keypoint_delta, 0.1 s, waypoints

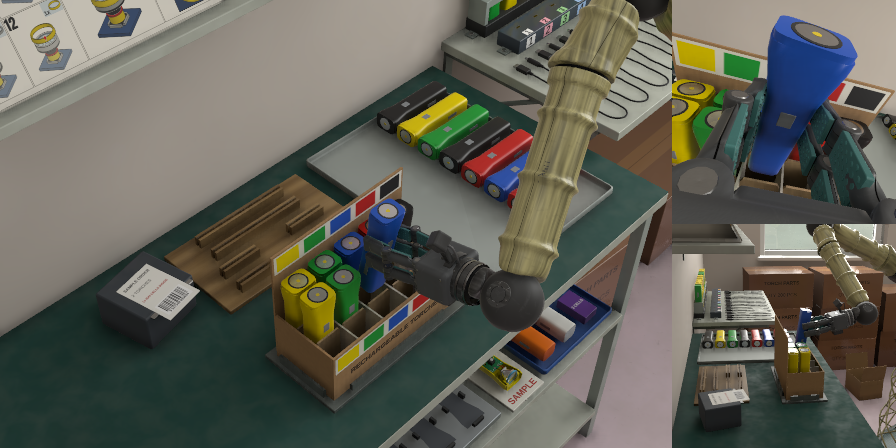R 68 1091 1099, -71 21 67, 69 5 72, 39. Base. Camera 2108, -1 69 72, 100 1 0

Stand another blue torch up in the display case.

R495510505505499505497499496 B500500500
